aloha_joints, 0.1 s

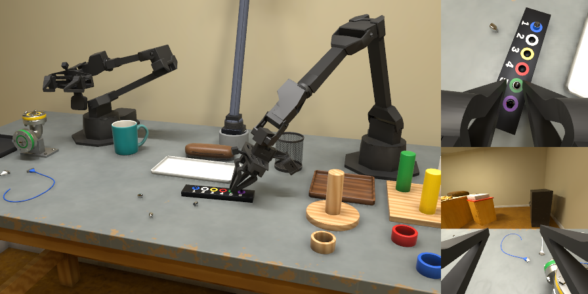R joints -93 -65 169 81 99 75, 258 -487 213, 98 14 -12, 14 -99 -2, 66. L joints 44 19 111 28 26 133, 377 111 26, 19 -46 -87, -93 -37 0, 21. Camera 1332 378 506, -89 -29 -35, -30 95 -1
[0.762, 0.327, 1.931, 0.489, 0.447, 2.318, 0.32, -1.620, -1.128, 2.949, 1.411, 1.725, 1.316, 1.00]

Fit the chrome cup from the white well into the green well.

[0.766, 0.310, 1.929, 0.483, 0.457, 2.318, 0.32, -1.620, -1.128, 2.949, 1.411, 1.725, 1.316, 1.00]
